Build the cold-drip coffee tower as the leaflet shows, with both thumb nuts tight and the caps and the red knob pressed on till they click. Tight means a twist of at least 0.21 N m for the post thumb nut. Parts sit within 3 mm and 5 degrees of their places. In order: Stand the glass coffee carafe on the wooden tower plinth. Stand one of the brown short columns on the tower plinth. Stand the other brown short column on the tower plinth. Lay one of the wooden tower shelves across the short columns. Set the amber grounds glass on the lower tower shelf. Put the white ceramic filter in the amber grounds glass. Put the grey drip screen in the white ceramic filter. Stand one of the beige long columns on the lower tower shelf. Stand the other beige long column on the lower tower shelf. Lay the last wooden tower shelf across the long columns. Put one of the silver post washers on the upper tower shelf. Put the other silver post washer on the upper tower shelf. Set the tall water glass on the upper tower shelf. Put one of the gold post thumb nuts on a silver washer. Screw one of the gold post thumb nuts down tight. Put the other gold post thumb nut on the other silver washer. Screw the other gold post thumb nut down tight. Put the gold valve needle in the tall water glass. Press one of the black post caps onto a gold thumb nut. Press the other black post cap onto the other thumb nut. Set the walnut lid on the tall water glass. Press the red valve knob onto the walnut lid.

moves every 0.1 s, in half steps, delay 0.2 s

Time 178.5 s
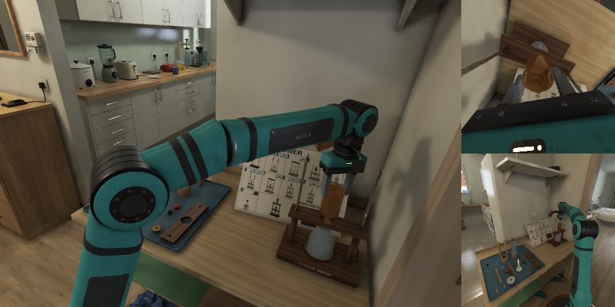C526 R579604400500600500401500484057

R499508497
R498508499
R498508499
R496510499
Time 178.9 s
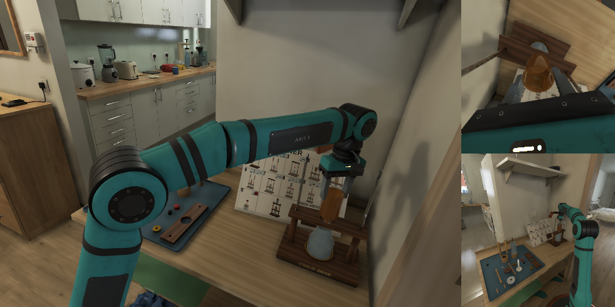C526 R579607400500600500401500484057

R497510497
R499508497
R499508497
R498508499
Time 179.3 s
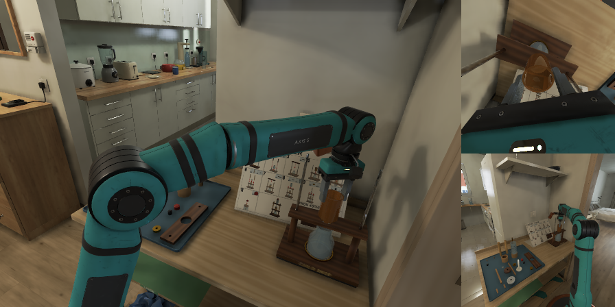C526 R579609400500600500401500484057

R496510499
hold
hold
hold
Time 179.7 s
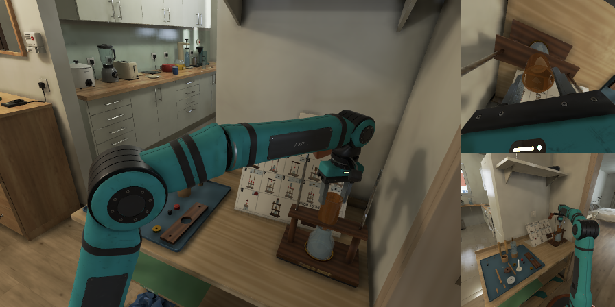C526 R579611400500600500401500484057

R499498497500500500513
hold
R499496497
hold
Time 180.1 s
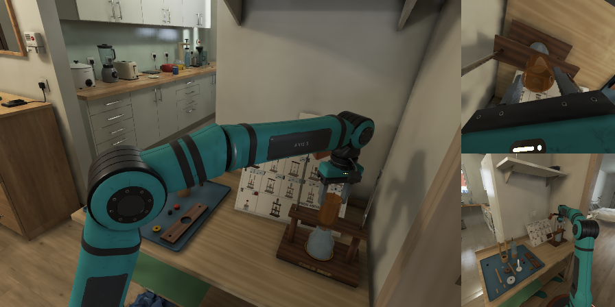C526 R579611400500600500401500484070

hold
hold
R496494516499500502500
R493488534
R486480563496500505500
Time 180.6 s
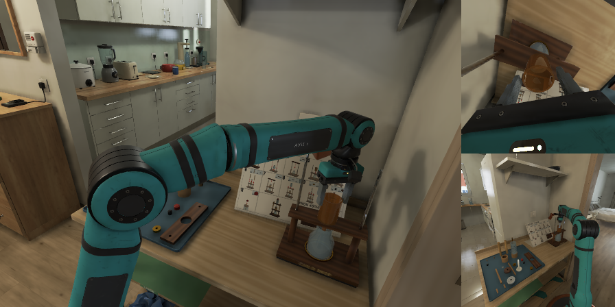C526 R579611400500600500401500484070

R479472582495502507500
R463466595495502509500
R447464597495500509500
R421468583495500507500
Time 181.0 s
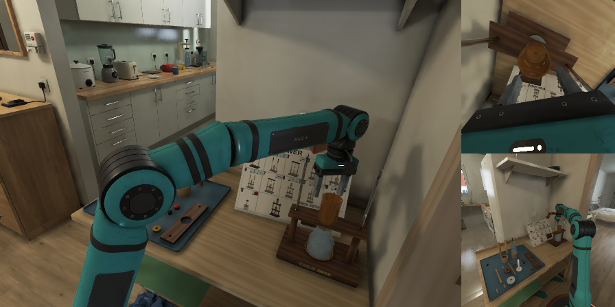C526 R577608411497600498401496484070

R399474566
R380484544
R371492529500500500493
R366502519
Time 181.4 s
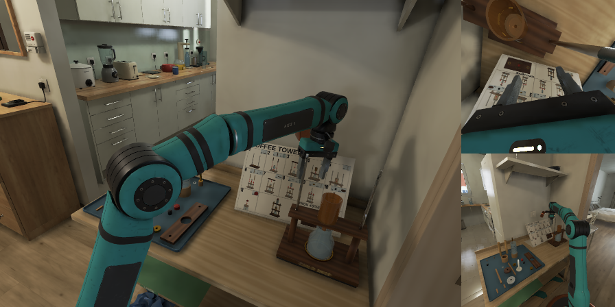C526 R563603426493600494401493485070

R363508515501500498488
R366514514
R366520514503500499493
R368526515
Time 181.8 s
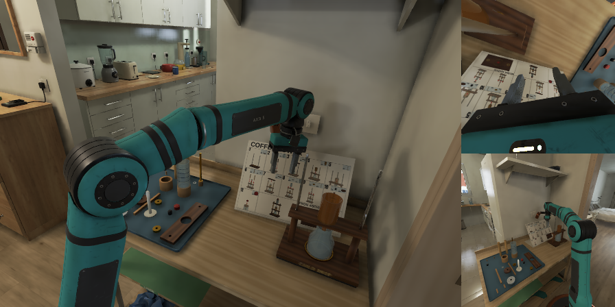C526 R540604430494600494401494485057

R367528517503498499494
R367528517
R368528515503500499493
R368528515504500500500
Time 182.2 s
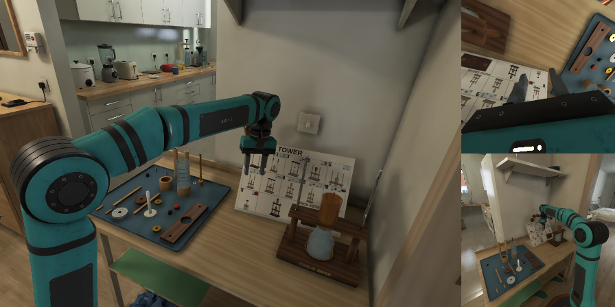C526 R517609433495600495401495484044

R366528512504500500493
R366528512
R366528512503500499500
R368528515
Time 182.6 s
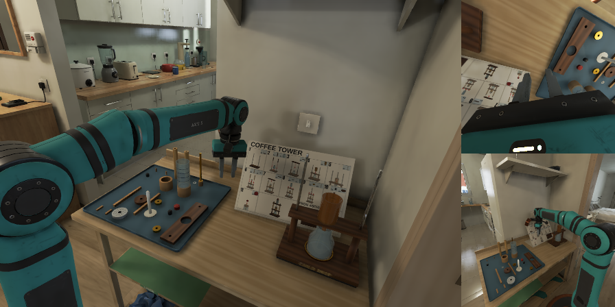C526 R493615436497600496401496484030

R368528515503500499500
R368530515
R368532515503500499500
R369532516
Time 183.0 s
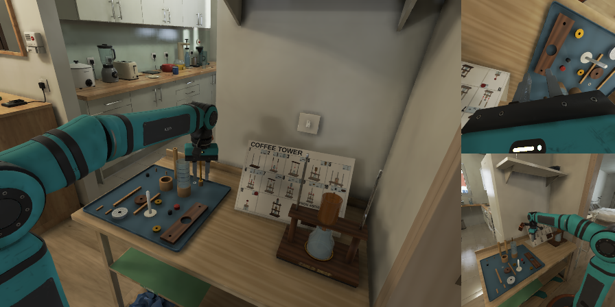C526 R470620439498600497401497484030

R369534516504498500500
R372536515
R374540515504500500500
R387540514
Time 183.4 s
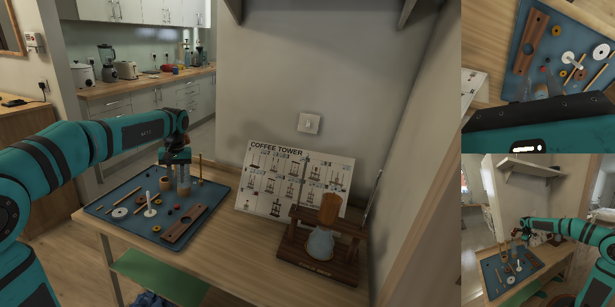C526 R448626442499600498401499483030

R402538514503500499500
R429530511
R452522507
R475512503
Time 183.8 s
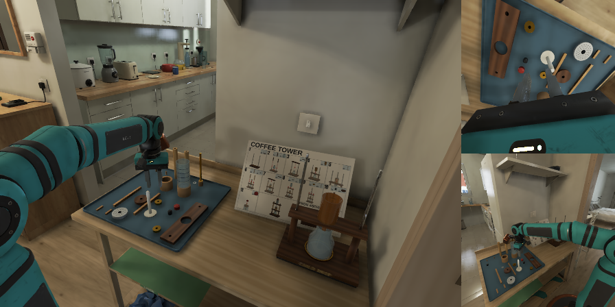C526 R428634445501600500401500483030

hold
R498498499
hold
hold
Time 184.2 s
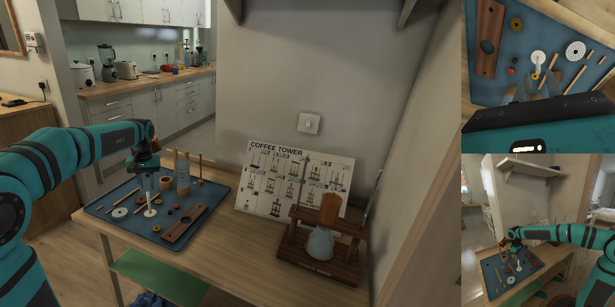C526 R424636446500600500401500483030

hold
hold
R503498499
hold
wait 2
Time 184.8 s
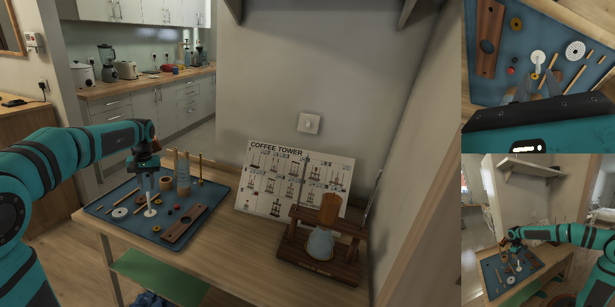C526 R424636446500600500401500483030

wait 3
R499506497
R499516497
R499528497
R498536499
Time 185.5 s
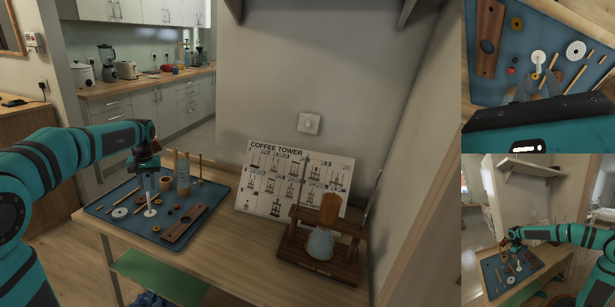C526 R424637446500600500401500483030

R500534500
R501526498
R501512498
R499504497
